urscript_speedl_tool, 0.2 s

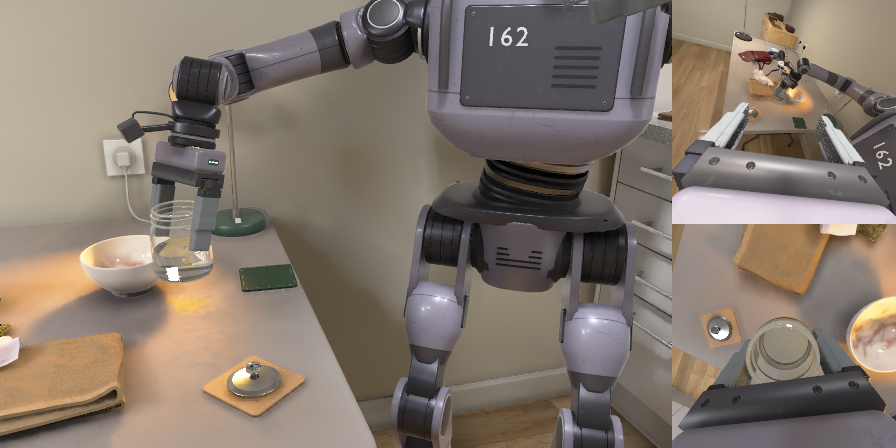R -218 289 771, -18 96 -22, -78 0 62, 79. L 270 -10 691, -94 33 10, 4 -17 99, 94. Camera 441, 0 34 94, 100 1 0

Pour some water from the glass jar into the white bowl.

speedl(in_tool([0.005, -0.001, -0.019, 0.00, 0.00, 0.00]), a=5) # right
rq_move(69) # right
speedl(in_tool([0.019, 0.004, -0.003, 0.00, 0.00, 0.00]), a=5) # left
rq_move(0) # left
